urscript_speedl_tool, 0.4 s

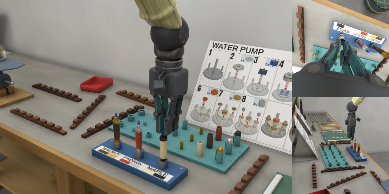R 54 371 753, 0 100 0, -79 0 61, 10. Base. Camera 509, 0 37 93, 100 0 0

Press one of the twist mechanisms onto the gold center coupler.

speedl(in_tool([-0.004, 0.003, -0.033, 0.00, 0.00, 0.00]), a=5)
rq_move(191)
set_base([0.000, 0.000, 0.000])
